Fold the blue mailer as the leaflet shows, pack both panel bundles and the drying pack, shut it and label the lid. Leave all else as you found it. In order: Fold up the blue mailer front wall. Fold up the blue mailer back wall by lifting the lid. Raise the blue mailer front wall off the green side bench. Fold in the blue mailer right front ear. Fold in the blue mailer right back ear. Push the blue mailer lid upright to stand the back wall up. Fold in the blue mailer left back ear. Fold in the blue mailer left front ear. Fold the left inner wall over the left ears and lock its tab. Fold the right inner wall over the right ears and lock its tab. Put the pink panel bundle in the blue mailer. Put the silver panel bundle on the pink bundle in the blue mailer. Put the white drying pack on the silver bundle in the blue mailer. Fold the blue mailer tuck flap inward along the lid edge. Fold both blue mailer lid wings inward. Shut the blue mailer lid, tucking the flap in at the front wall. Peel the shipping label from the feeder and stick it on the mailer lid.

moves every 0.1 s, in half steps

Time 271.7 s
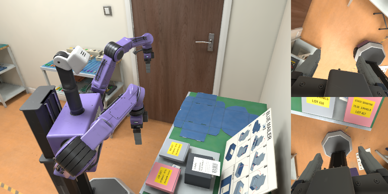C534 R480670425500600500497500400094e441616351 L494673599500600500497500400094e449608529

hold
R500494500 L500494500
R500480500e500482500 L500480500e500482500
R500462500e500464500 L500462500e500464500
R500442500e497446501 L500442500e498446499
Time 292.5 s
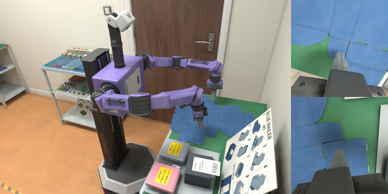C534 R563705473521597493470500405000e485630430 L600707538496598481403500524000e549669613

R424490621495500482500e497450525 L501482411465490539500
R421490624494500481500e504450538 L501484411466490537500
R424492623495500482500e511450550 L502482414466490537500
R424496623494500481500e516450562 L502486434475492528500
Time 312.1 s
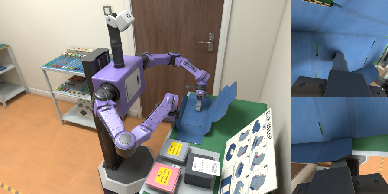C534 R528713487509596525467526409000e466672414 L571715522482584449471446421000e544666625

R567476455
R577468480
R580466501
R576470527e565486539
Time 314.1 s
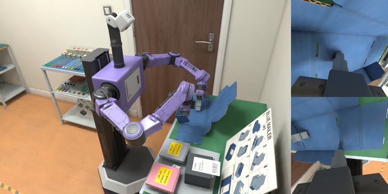C534 R547693484512594532468534412000e477663419 L571715522482584449471446421000e544666625

R560498414546500485500
R575504412546500483500
R588506412545500482500e483546503
R605510418539502484500e516536521
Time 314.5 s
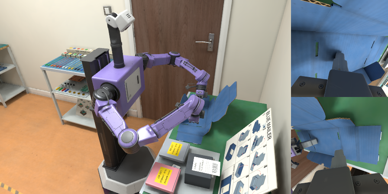C534 R557693471519583553472556422000e471670416 L571715522482584449471446421000e544666625

R619514427536502486500e542518536
R629518434530502488500e565498550
R628518440526500488500e581484562
R597514457518500491500
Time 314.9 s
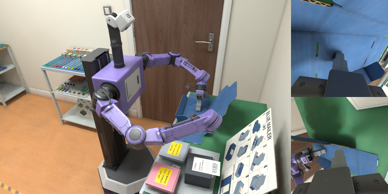C534 R575695461523572566475570432000e479671422 L571715522482584449471446421000e544666625

hold
R527506491504502497500
hold
R505502498
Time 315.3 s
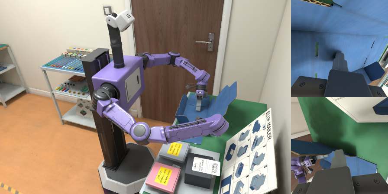C534 R580696459525569568476572435000e484670427 L571715522482584449471446421000e544666625

hold
R504506502
R505526509
R505552521
R506574528
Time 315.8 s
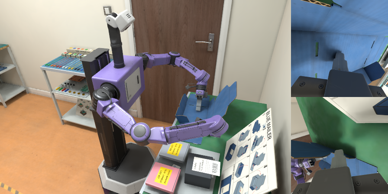C534 R581700461525569567476572435000e484671427 L571715522482584449471446421000e544666625

R506584534e499538515
R499582542e496542513
R492570547499500502500e488542510
R467546539496502503500
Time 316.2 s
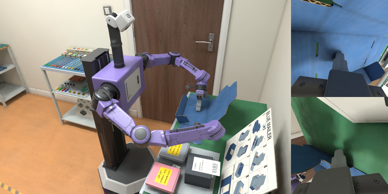C534 R580711467525570567476572435000e483677429 L571715522482584449471446421000e544666625

R445518526490502502500
R429492521482506500500
R428476529474510498500e435490441
R438466545467514495500e452480454
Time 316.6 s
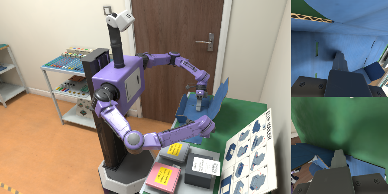C534 R571710470527576560474565429000e475678422 L571715522482584449471446421000e544666625

R452464561464516491500e473476469
R474472574461518488500e499474488
R493478581460518482500e521478506
R516492581459520480500
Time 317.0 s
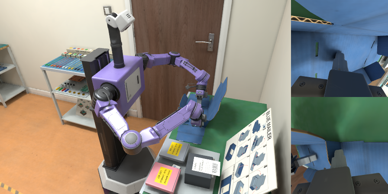C534 R566706481537584540470552420000e473675419 L571715522482584449471446421000e544666625

R532502576458520477500
R549514564459518475500
R555520552461516474500
R546518534470512479500
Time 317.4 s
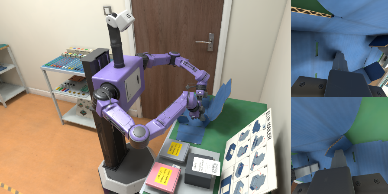C534 R572708490550584518468538413000e481672425 L571715522482584449471446421000e544666625

R526510515e523504525
R490494488e491502491
R461478467e466496465
R448460447e451484449
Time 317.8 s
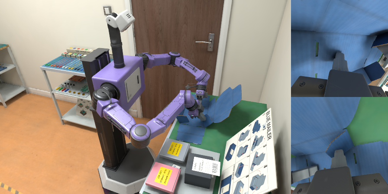C534 R571707489555583512468534412000e482672426 L571715522482584449471446421000e544666625

R452442438e451472449
R468424446e466462461
R479414461498500504500e482454473
R475432488488498510500e506450492
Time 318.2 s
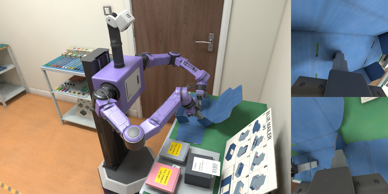C534 R565696482555583512467534412000e476668419 L571715522482584449471446421000e544666625

R464460509478498518500e530448512
R453488528468498524500e545444527
R449500535464498527500e551448536
R462504528471498522500e538460528
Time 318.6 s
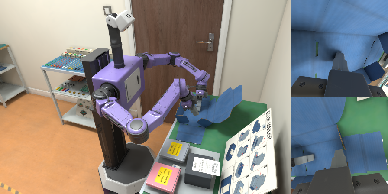C534 R558693485545589500466517408000e481660421 L571715522482584449471446421000e544666625

hold
hold
hold
hold
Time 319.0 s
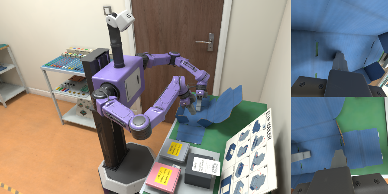C534 R556693487541591495466511407000e484657424 L571715522482584449471446421000e544666625

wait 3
R504502500
R505504498
hold
hold
R503502499
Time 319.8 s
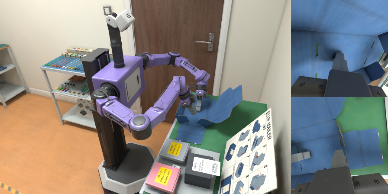C534 R557693487541591495466511407000e484657424 L571715522482584449471446421000e544666625

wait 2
R496522500490500488540
R488544501480502477540 L501508503
R479562503474502467540e491530496 L505472513
R478570505471502463526e491538496 L512432530502500501500
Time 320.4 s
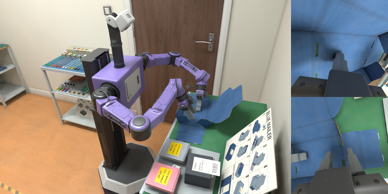C534 R555698486549587488466507406040e483659423 L571715522482584449471446421000e544666625

R483576503475502465500e493546501 L524404559495500502500
R492578503478502471500e498546508 L537396583487500505500
R507564504486500479500 L548412606481500506500
R523546503 L558428618478500509500
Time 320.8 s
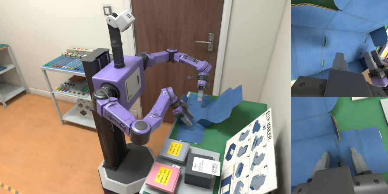C534 R554709487561576478465501406056e482665424 L576701532481582446472443423000e540661632

R537526498 L566440624473500509500
R542514492 L574448617468498511500
R544516488 L584468582462496510500e483510516
R543520486 L595490543456492512500e508524488
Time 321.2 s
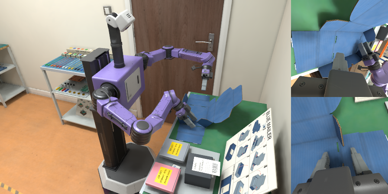C534 R559711486563574477466500406056e484666426 L586693550477572434476430433000e534658639

R538524487 L603510504452488512500e526536466
R528528489 L605522481447486512500e536544449
L605524469448484510500e541552435
L604526465446484509500
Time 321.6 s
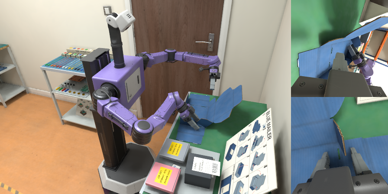C534 R564713485563575477466500406056e485667426 L601694549477551417484414452000e539664633

L604530456448484510500
L596532441450484511500
L565530409460488509500
L528526380472490506500
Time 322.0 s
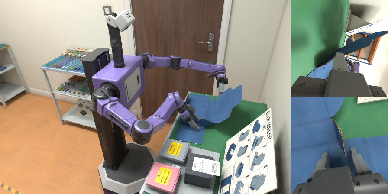C534 R564714485562575478466500406056e484667426 L615698542482527405491404475000e546672618

L498522356
L474514353495498502500e506526456
L453496396499504502500
L434474448501510503500
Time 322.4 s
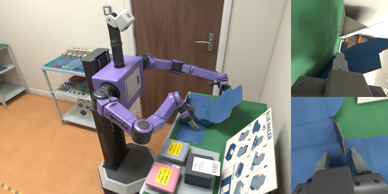C534 R564714485562575478466500406056e485667426 L613700522483520404493402481000e547676610

L420454494503520504500
L411444518502528505500
L406450527502528505500
L407460530502522505500
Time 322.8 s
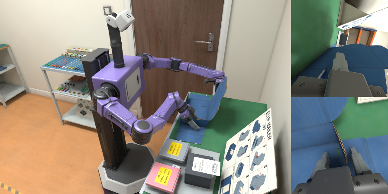C534 R564714485562575478466500406056e485667426 L601693523473520406493402481000e545673618

L428476524
L454488515501508503500
hold
hold
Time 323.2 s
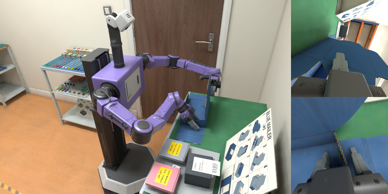C534 R564714485562575478466500406056e485667426 L592690526467521408493402481000e542671625

hold
hold
hold
R505514498499502497460
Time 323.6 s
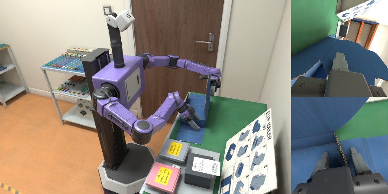C534 R564714485562575478466500406056e485667426 L592690526467520408493402481000e542671625

R505514498499502497460
R504514500499502497460
R504514502499502497482 L504504500503500499500
R503518499 L519520507516500495500
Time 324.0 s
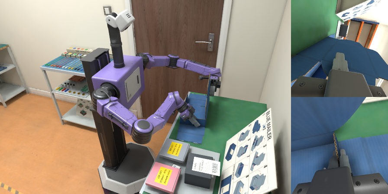C534 R564713485562575477466500406007e485667427 L591690526466521408493402481000e542671625

L535536515529500490500
L547548523541500485500e519486476
L551556528548500484500
L544564533551500483500
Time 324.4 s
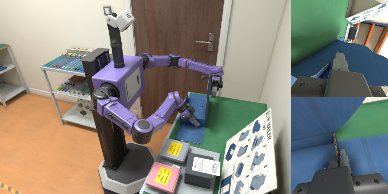C534 R564713485563575477466500406007e485667427 L596695529468538413487407465000e544669622

L534572535551500483500
L523580540552500481500
L510580543549500482500
L486562551542498483500
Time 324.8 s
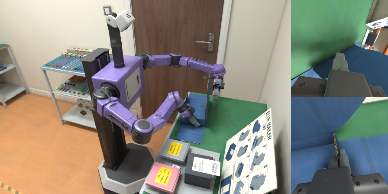C534 R564713485563575477466500406007e485667427 L600706534472561426479421442000e546666621

L462540555531496486500
L438520548526494484500
L424510532523490480500e445478584
L419504507522486473500
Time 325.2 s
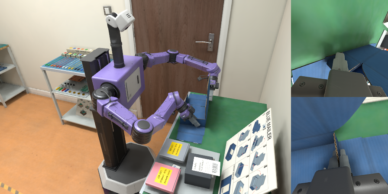C534 R564713485563575478466500406007e485667427 L593711542481574436474433430000e541663631

L418504486522484469500
L427502464522482464500
L439502443521482461500
L459502429518482460500
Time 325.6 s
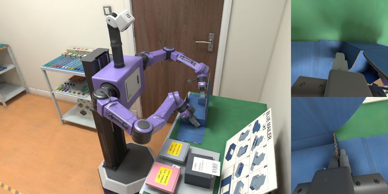C534 R564713485563575477466500406007e485667427 L582711538500583445471447420000e535660638

L479502420515482456500
L500500420513482455500
L515498425511484454500e540514446
L519496443508488466500e532516453
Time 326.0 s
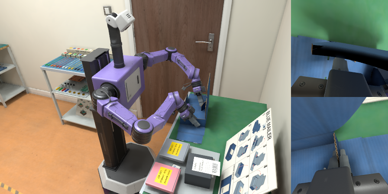C534 R564713485563575477466500406007e485667427 L579711527524585453468461414000e540660632

L514498471504492478500
L497498514
L486496551
L490478575
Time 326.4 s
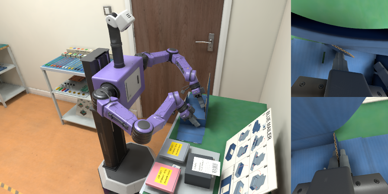C534 R564713485563575478466500406007e485667427 L580711526534583455467466412000e540661632

L499458578
L511432563
L512418548501502503500
L495428542506506514500
